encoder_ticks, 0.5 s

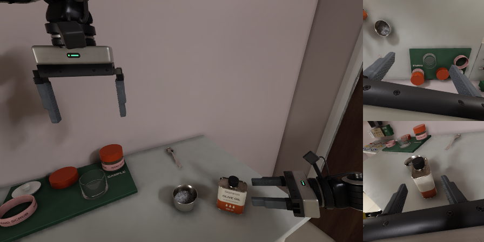R joints 69 98 -96 111 -3 36 -106, 403 -315 79, 57 76 -31, 79 -61 -7, 68. L joints 134 9 -116 62 -45 98 -135, 479 61 313, 0 0 -100, 0 100 0, 110. Torso joints 316. Base. Camera 129 -26 426, 89 -26 -38, -28 -96 0
2829,3158,957,3309,2016,2462,844,68,3573,2155,728,2752,1539,3159,516,110,316,0,0,2048

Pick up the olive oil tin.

2817,3132,944,3277,2000,2482,786,69,3572,2155,728,2751,1539,3159,516,110,316,0,0,2048
